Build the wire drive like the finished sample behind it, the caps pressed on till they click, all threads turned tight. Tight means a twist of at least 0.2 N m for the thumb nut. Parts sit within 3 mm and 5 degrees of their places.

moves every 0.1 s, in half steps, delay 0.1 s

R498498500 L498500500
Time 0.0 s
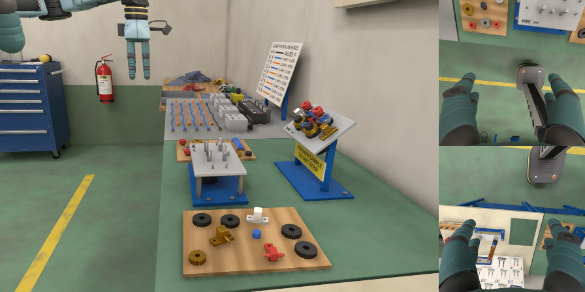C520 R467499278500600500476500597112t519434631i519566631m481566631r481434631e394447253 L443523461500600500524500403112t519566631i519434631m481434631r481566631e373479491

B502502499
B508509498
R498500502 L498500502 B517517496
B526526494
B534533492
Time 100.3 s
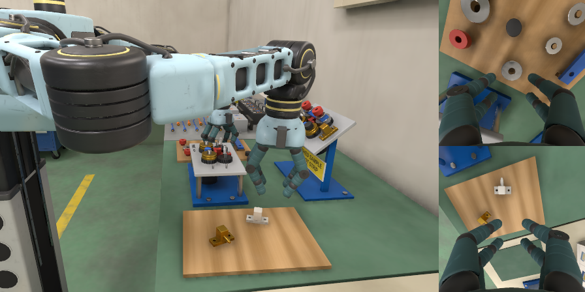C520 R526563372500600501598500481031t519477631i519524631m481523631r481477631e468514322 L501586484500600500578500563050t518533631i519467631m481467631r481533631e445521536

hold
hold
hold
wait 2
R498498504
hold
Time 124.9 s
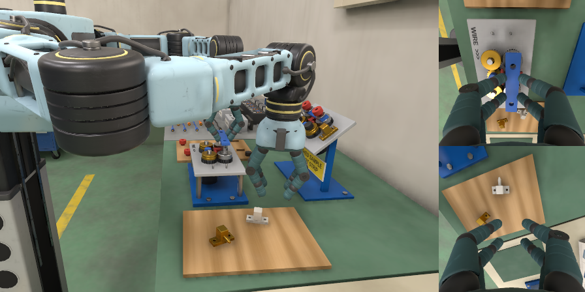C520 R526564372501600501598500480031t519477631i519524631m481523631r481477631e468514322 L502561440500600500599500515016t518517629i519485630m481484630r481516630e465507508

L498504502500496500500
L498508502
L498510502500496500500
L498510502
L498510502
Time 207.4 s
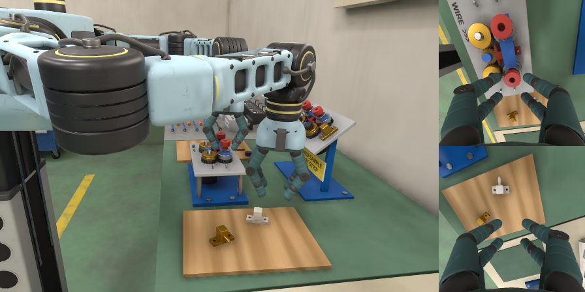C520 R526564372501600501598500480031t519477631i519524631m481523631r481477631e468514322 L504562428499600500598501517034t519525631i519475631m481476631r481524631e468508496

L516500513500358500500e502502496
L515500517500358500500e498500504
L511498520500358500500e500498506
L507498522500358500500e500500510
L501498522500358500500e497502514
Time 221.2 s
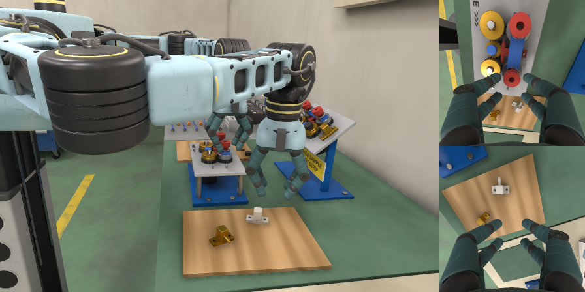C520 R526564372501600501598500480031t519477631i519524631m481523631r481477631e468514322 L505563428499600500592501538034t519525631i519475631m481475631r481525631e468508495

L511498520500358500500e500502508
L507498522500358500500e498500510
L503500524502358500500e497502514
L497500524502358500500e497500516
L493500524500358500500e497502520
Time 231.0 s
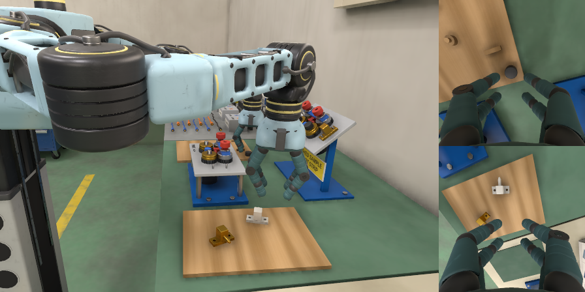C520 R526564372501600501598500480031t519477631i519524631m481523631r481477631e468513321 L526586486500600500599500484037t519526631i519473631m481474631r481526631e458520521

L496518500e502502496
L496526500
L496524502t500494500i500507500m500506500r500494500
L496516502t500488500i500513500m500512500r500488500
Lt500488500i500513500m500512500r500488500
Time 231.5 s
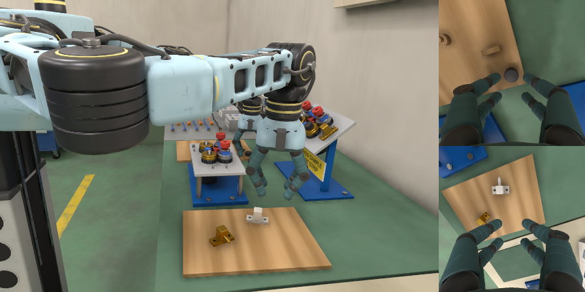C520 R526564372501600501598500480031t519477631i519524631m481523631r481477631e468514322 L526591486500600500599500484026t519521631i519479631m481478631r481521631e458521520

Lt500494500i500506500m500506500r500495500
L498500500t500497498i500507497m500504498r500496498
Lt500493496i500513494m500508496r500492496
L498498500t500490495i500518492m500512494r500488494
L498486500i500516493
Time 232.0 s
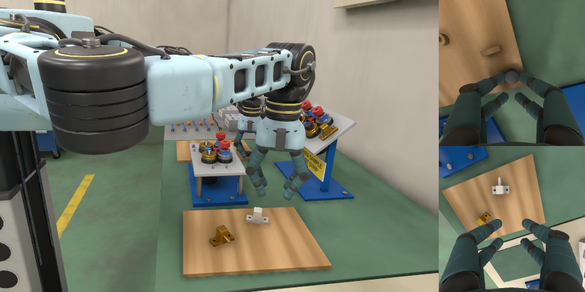C520 R526564372501600501598500480031t519477631i519524631m481523631r481477631e468514322 L526591486500600500599500484019t519517630i519483631m481491628r481509628e459521520

L496470500t500489496i500517493m500507497r500493497
L490440494500502500500
L481410485500506500500m500504499
L465386467500512500500
L448376446500518500500e493446516
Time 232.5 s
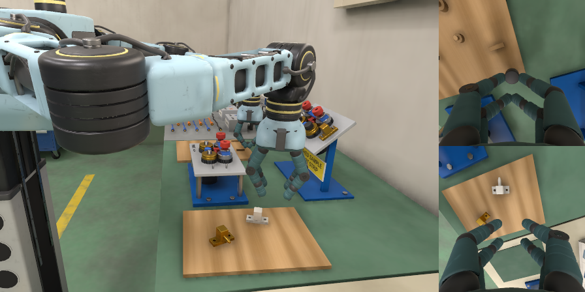C520 R526564372501600501598500480031t519477631i519524631m481523631r481477631e468514322 L523577483501600500598499481018t519517630i519483631m481494627r481506627e457515523

L431380427500524500500
L417392413500528502500
L406416400500532502500
L398434394500536502500
L394462390500538504500e519484469
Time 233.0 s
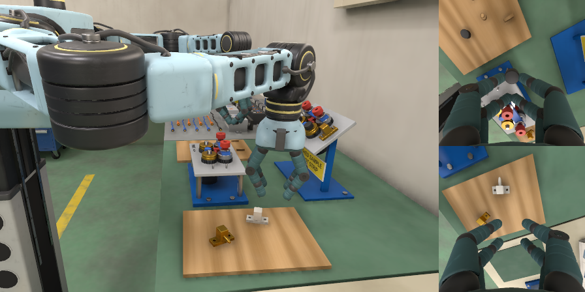C520 R526564372500600501598500480031t519477631i519524631m481523631r481477631e468513322 L508557467502600500593498463018t519517630i519483631m481494627r481506627e457507525

L396488390500538504500e524492461
L410522406500532504500e524506459
L431544429500524502500e519516465
L456552458498514502500
L477546481498508502500
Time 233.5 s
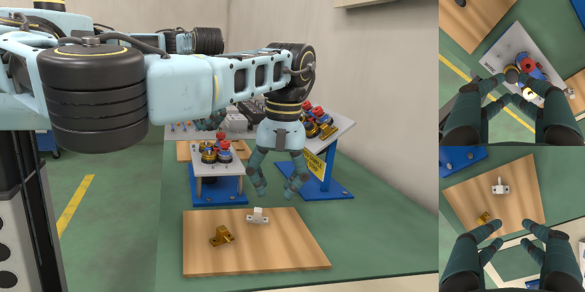C520 R526564372501600501598500480031t519477631i519524631m481523631r481477631e468514322 L489558446501600501582500442018t519517630i519483631m481494627r481506627e461506518

L490528496
hold
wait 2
L498500500t500487495i500521491m500508496r500492496
L498502500t500480492i500531484m500517490r500483491
L498506500t500478490i500534481m500520488r500480488
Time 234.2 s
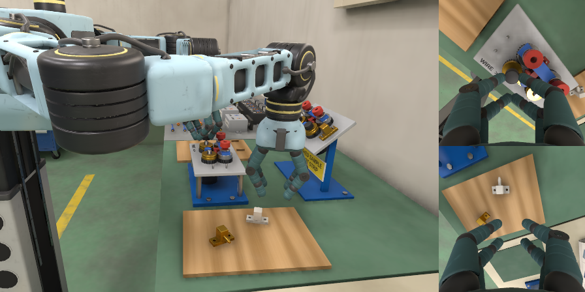C520 R526564372501600501598500480031t519477631i519524631m481523631r481477631e468514322 L488563444500600500580500440018t519517630i519483631m481494627r481506627e462509516

L498508500t500477490m500520488r500480488
L498510500i500535480
L496510500
L496510502
L496512502
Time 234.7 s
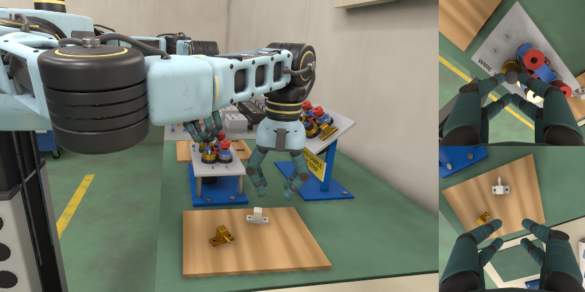C520 R526564372501600501598500480031t519477631i519524631m481523631r481477631e468514322 L488565444500600500580500440017t519516630i519483631m481495627r481505626e462510516

L498512502
L498512502
L498512502
L498516500
L498518502
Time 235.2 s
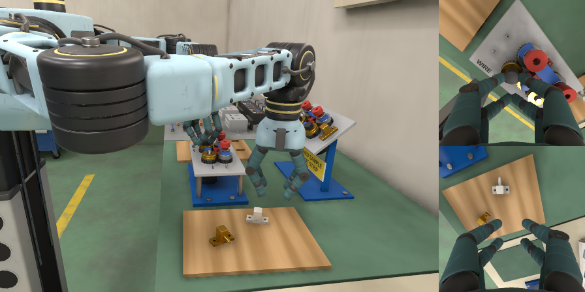C520 R526564372501600501598499480031t519477631i519524631m481523631r481477631e468514322 L488567444500600500580500440017t519516630i519483631m481495627r481505626e462511516

hold
L498498502
hold
hold
hold
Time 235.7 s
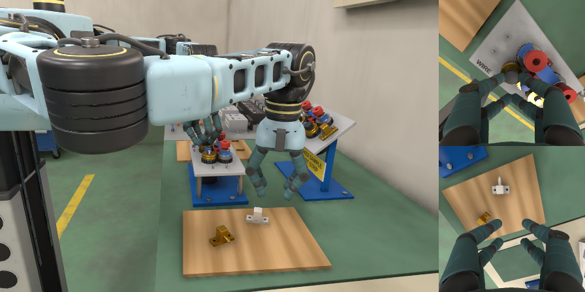C520 R526564372501600501598500480031t519477631i519524631m481523631r481477631e468514322 L488567444500600501580500440017t519516630i519483631m481495627r481505626e462511516

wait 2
L496502500t500488495i500519492m500510494r500490494
Lt500501500i500501500m500499500r500499500
Lt500502500i500498500m500498500r500502500
Lt500504500i500496500m500496500r500504500
Lt500508500i500492500m500489502r500512502
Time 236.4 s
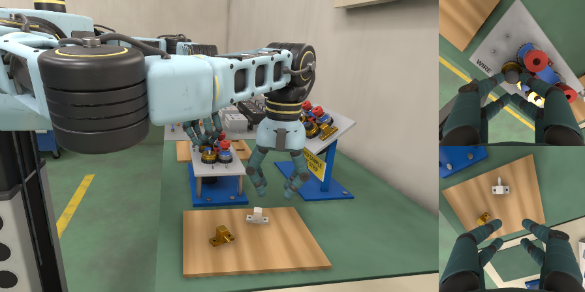C520 R526564372501600501598500480031t519477631i519524631m481523631r481477631e468514322 L488567444500600500580500440021t519518630i519482631m481493627r481506627e462511516

L498500502t499509500i500492500m500486503r500514503
Lt499504500i500495500m500487503r500514503
Li500499500m500491502r500510502
L498492502t500499501
L498480502m500496501r500503501
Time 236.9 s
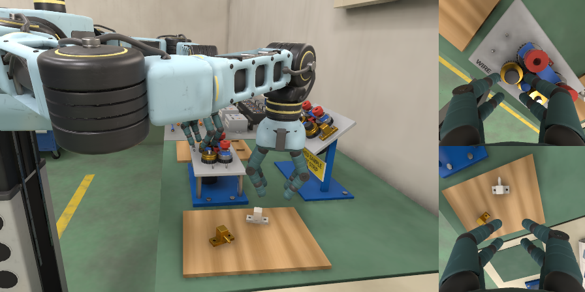C520 R526564372501600501598500480031t519477631i519524631m481523631r481477631e468514322 L488567444500600500580500440036t518526630i519474631m481478630r481522630e462511516

L498460508500498500500i500499500r500502501
L495438518500496500500r500502501
L494434540500494500500
L495448564500490500500
L494482594500484500500
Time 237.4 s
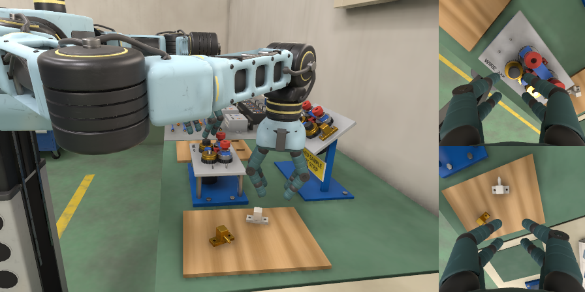C520 R526564372501600501598500480031t519477631i519524631m481523631r481477631e468514322 L488558447500600500581500442036t519526631i519474631m481475631r481526631e461508519

L493518618500480500500
L491550632500478500500i500501500e422518591
L491572634500478502500
L491586630502478502500
L491596624502478502500
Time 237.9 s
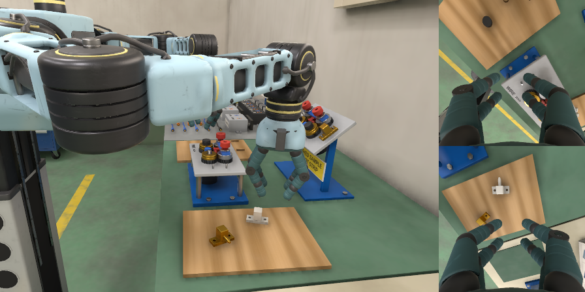C520 R526564372501600501598500480031t519477631i519524631m481523631r481477631e468514322 L487564474500600499590499456036t519526631i519474631m481475631r481526631e442511540

L492596612502480500500
L492588598502482500500
L493572574502488500500
L496554548502492498500
L497534526500496498500
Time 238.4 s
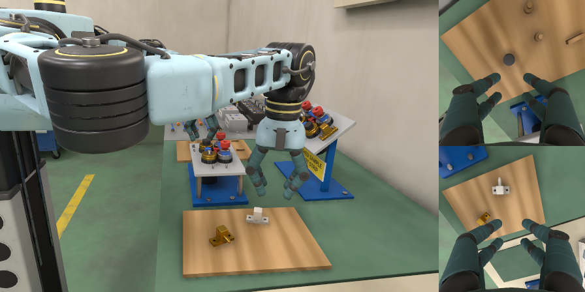C520 R526564373501600501598500480031t519477631i519524631m481523631r481477631e468514322 L485582495499600499595500467035t519526631i519474631m481475631r481526631e431516547

hold
hold
hold
hold
L500508500502498500500
L502518500
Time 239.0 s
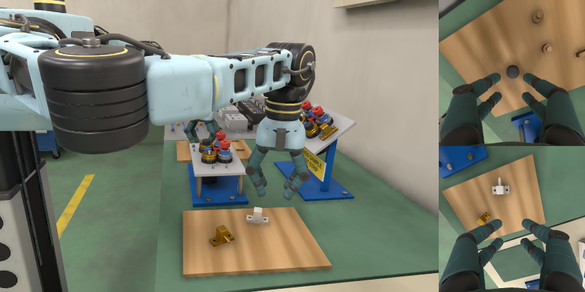C520 R526564372501600501598500480031t519477631i519524631m481523631r481477631e468514322 L485586498500600499595500469035t519526631i519474631m481475631r481526631e428517548

L502524500
L500524498t500493500i500506500m500506500r500494500
L498516498t500487500i500512500m500512500r500488500
Lt500487500i500512500m500512500r500488500
Lt500498499i500503499m500502499r500497499
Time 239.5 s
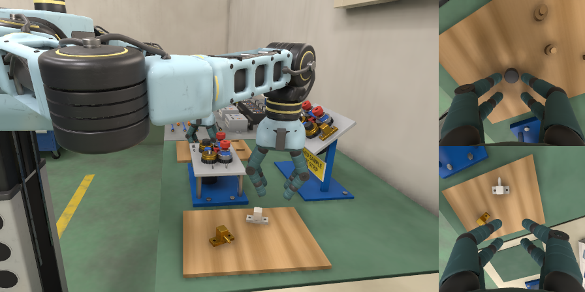C520 R526564372501600501598500480031t519477631i519524631m481523631r481477631e468514322 L486591498500600500595500470021t519518632i519481631m481481631r481519631e430519547

Lt500496497i500508496m500505497r500495497
Lt500492495i500514494m500510495r500490495
L498498500t500489496i500517494m500513495r500487495
L498484500i500515494
L498466494500502500500i500516494
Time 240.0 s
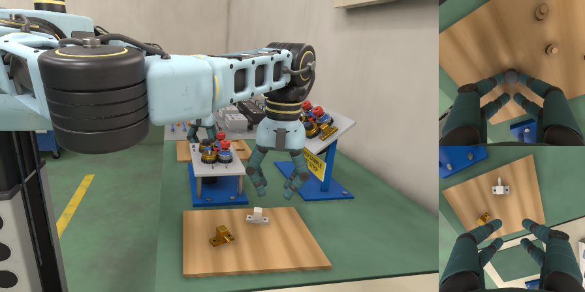C520 R526564372501600501598500480031t519477631i519524631m481523631r481477631e468514322 L486591498500600500595500470019t519516630i519482631m481492627r481508627e430519547

L501434474e516478495
L502408448500506500500e533468487
L505392414500508500500
L507392386500512500500
L509400362500512500500
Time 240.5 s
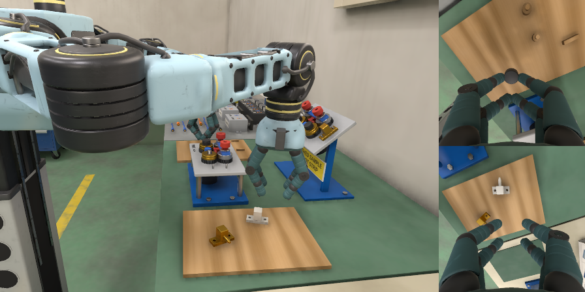C520 R526564373501600501598500480031t519477631i519524631m481523631r481477631e468514322 L486577490500600500594500467018t519516630i519482631m481494627r481506627e434514546

L510412350500514502500
L510426340500514502500e608472394
L511440336498516500500e599472378
L509458332498516500500e587476367
L509476334498516500500e572484363
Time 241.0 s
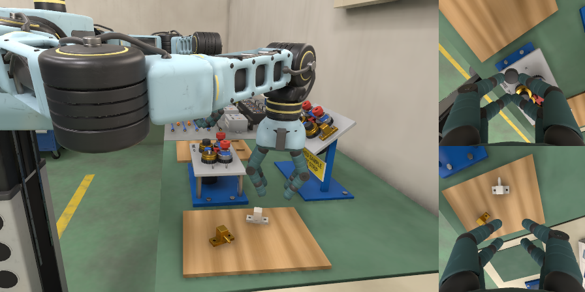C520 R526564372501600501598500480031t519477631i519524631m481523631r481477631e468514322 L489558458500600501591501458018t519516630i519482631m481494627r481506627e456508526

L508504352498514500500
L507530380498510498500
L503544424498506498500
L500544462
L498530488496502498500
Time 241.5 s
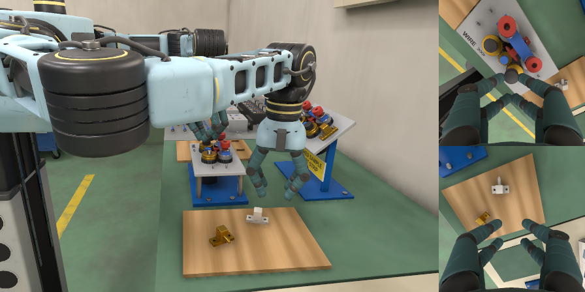C520 R526564372501600501598500480031t519477631i519524631m481523631r481477631e468514322 L491560427499600502586502449018t519516630i519482631m481494627r481506627e468508499

hold
hold
hold
hold
hold
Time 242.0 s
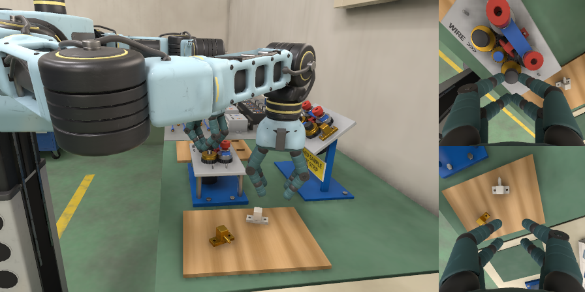C520 R526564372501600501598500480031t519477631i519524631m481523631r481477631e468514322 L491563426500600500586500448018t519516630i519482631m481494627r481506627e468510499

hold
L500500506
hold
hold
hold
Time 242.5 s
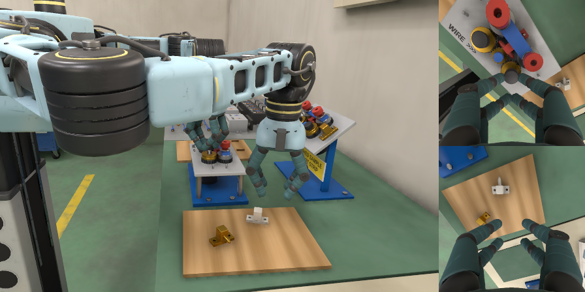C520 R526564372501600501598500480031t519477631i519524631m481523631r481477631e468514322 L492563426500600500586500448018t519516630i519482631m481494627r481506627e468510499

Lt500488496i500520492m500507497r500493497
L496502502t500481491i500530484m500516490r500483490
L494504502t500479490i500533481m500519488r500480488
L494508502t500477490i500535481m500520488r500480488
L496510502t500478490r500480488
L498510502
L498510502
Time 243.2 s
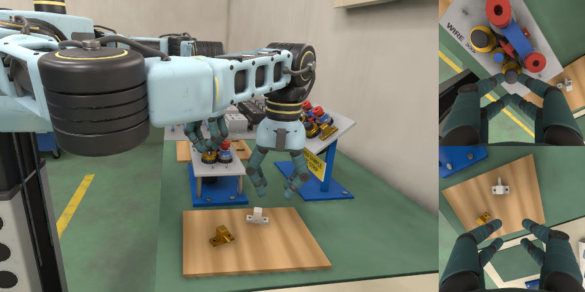C520 R526564372501600501598500480031t519477631i519524631m481523631r481477631e468514322 L491565426500600500586500448017t519515630i519482631m481495626r481505627e468511499

L498510502
L496510502
L496510502
L496512502
L498514502
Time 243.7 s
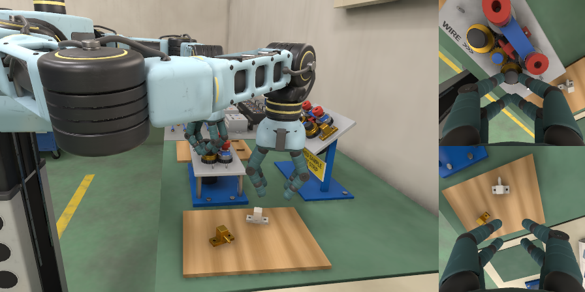C520 R526564372501600501598500480031t519477631i519524631m481523631r481477631e468514322 L491567426500600500586500448017t519515630i519482631m481495626r481505627e468511499

L498516502
hold
L498500502500500500500
hold
hold
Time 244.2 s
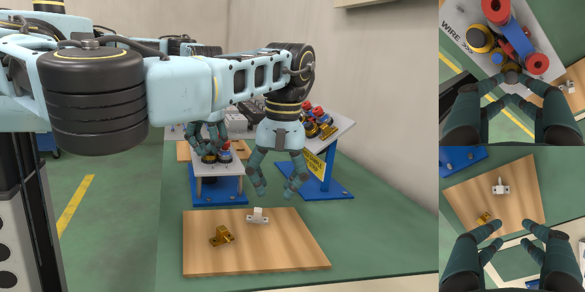C520 R526564372501600501598500480031t519477631i519524631m481523631r481477631e468514322 L491567426500600501586500448017t519515630i519482631m481495626r481505627e468512499

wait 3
L498500502
hold
hold
L498500502
hold
hold
Lm500519488r500481488
Lm500518488r500482488
Lt500479491i500533482m500517489r500483489
Lt500490496i500517493m500507495r500493495
Lt500501500i500499500m500497500r500503500
Lt500502500i500498500m500494500r500505500
Lt500504500i500496500m500493501r500507501
Lt500508500i500492500m500487502r500514502
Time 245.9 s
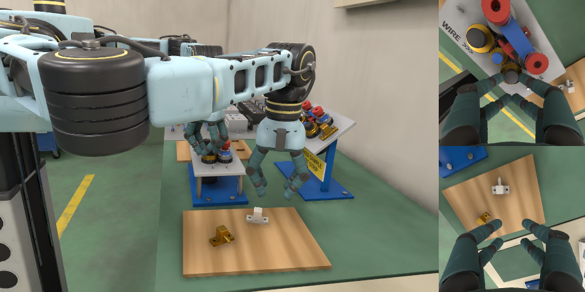C520 R526564372501600501598500480031t519477631i519524631m481523631r481477631e468514322 L491567426500600501586500448021t519517631i519480631m481492626r481508627e468511499

Lt500509500i500492500m500486503r500515503
Lt500505500i500497500m500488503r500513503
Lm500492503
R498496502 L496490502r500504502
R498492502 L496480502t500502500i500499500m500495501r500504501
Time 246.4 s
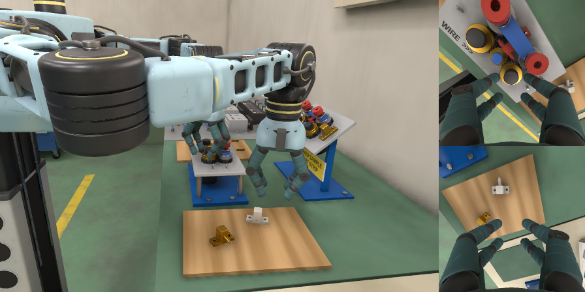C520 R526564372501600501598500480031t519477631i519524631m481523631r481477631e468514322 L491567426500600501586500448036t519526631i519474631m481476630r481525630e468511499

R496490504 L496456508500498500500t500514501i500486501m500485501r500515501
R494490508 L495432516500496500500t500517500i500483500m500482500r500518500
R493498514 L492416542500488500500m500486500r500514500
R491508520 L487414578500478500500t500506500
R489522528 L483426613500468502500
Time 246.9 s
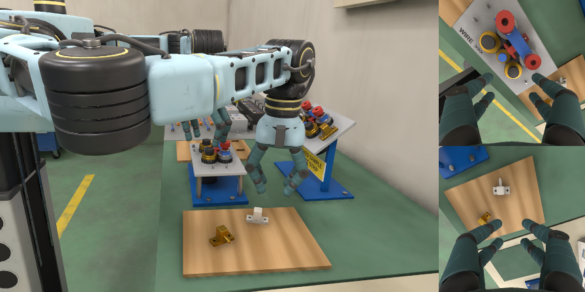C520 R525563373501600501598500479031t519477631i519524631m481523631r481477631e468514322 L491555430501600500588500452067t519542631i519459631m481459631r481541631e466506505

R487534533 L479442637500460502500e451480614
R486546539 L476458649500456502500e435486624
R484556541500500500500 L474470655502454502500e423490619
R482560541 L474482657502452502500e411500613
R484558537500500500500 L474490657502452502500e400506606
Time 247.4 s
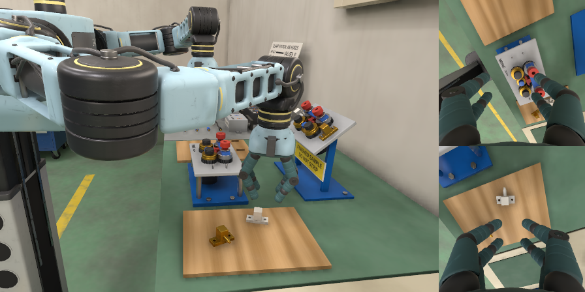C520 R523571380500600500598500479031t519477631i519524631m481523631r481477631e470517324 L487544457501600499597499478069t519543631i519457631m481457631r481543631e456503526

R487550529 L474496659502452502500e392508594
R491542522 L474502659502452504500
R493532514500500500500 L476506647502456502500
R496522508 L479512631502460502500
L482514601502470502500
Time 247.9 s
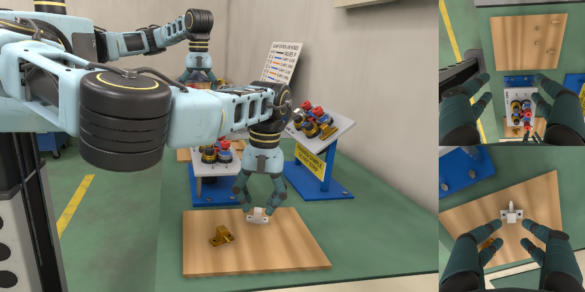C520 R521582386500600500598500479031t519477631i519524631m481523631r481477631e472521328 L482543491500600499599500513069t519543631i519457631m481457631r481543631e432505547

R498504500 L487516570502478502500
L492512538
hold
hold
hold
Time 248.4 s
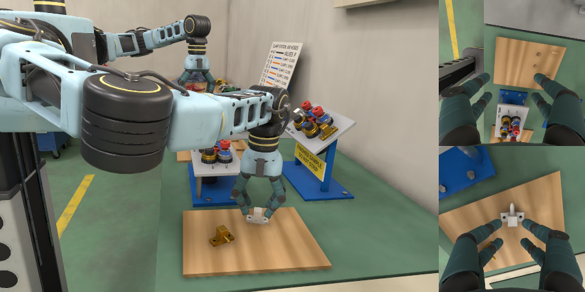C520 R521583387500600500598500479031t519477631i519524631m481523631r481477631e472522328 L480546506499600499596501528069t519543631i519457631m481457631r481543631e420507552

hold
hold
hold
R498500498 L496500496
hold
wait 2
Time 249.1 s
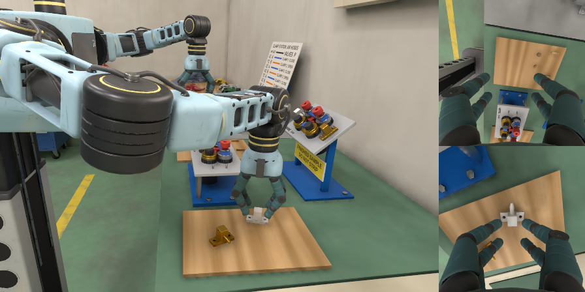C520 R521583387500600500598500479031t519477631i519524631m481523631r481477631e472522328 L479546506499600500596501528069t519543631i519457631m481457631r481543631e420507552

L498498500
R498508498500498500500
R498518496500496500500
R498526496
R498526496t500505500i500494500m500495500r500506500
R498518498
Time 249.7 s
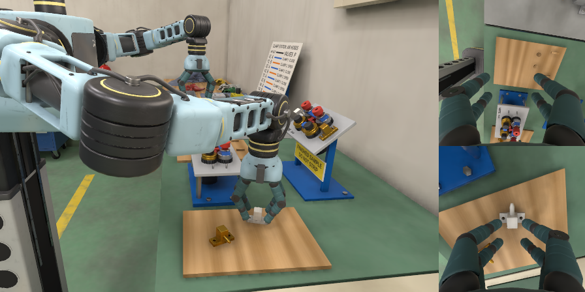C520 R521587386500600500598500481029t519478631i519523631m481522631r481478631e472523328 L480546506499600500596501528069t519543631i519457631m481457631r481543631e420507552

Rt500505500i500494500r500506500
Rt500505500i500494500m500495500r500506500
Rt500505500i500494500m500495500r500506500
Rt500505500i500494500m500495500r500506500
Rt500500499i500499499m500495500r500506499
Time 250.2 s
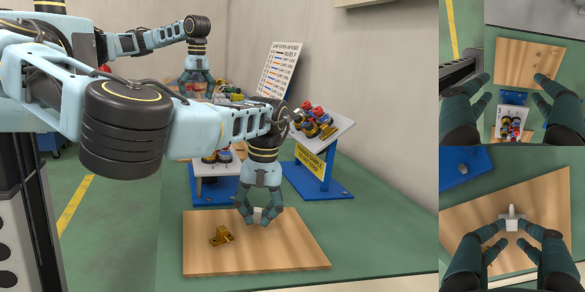C520 R521588386500600500598500481015t519484632i519516632m481515631r481486631e472524328 L480546506499600500596501528069t519543631i519457631m481457631r481543631e420507552

Rt500500499m500495500r500506499
Rm500495500r500505500
Rm500495500r500505500
Ri500499500m500495500r500504500
Rm500495500
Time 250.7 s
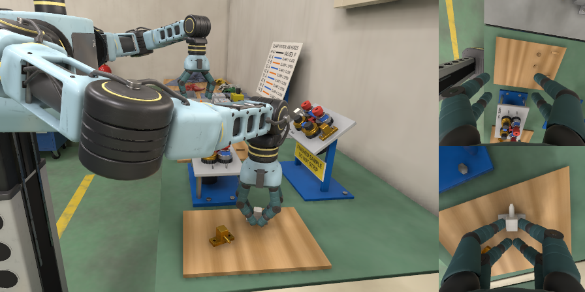C520 R521588386500600500598500481016t519484631i519516631m481509631r481493631e472524328 L480546506499600500596501528069t519543631i519457631m481457631r481543631e420507552

Rt500504498i500493497m500494497r500506497
Rt500511495i500482492m500484491r500516491
Rt500517492i500473486m500476484r500525484
Rt500517492i500472486m500475484r500526483
R498496500500498500500i500473486
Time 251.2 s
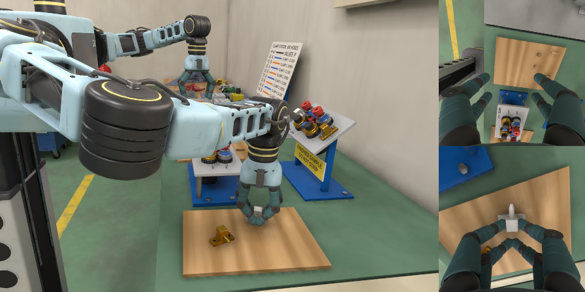C520 R521588386500600500598500481012t519486630i519514630m481505630r481495630e472524328 L480546506499600500596501528069t519543631i519457631m481457631r481543631e420507552

R498486500
R498470504500494500500
R491442518500476500500
R484416537500452500500
R478400561500424500500e527466529
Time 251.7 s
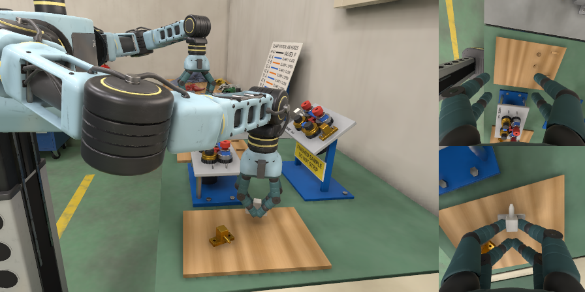C520 R521582388500600500599500490012t519486630i519514630m481505630r481495630e472523328 L480546506499600500596501528069t519543631i519457631m481457631r481543631e420507552

R471400579500402500500e534460541
R466406591500386500500
R464416597500378500500
R462424599500374500500
R462432599500374502500
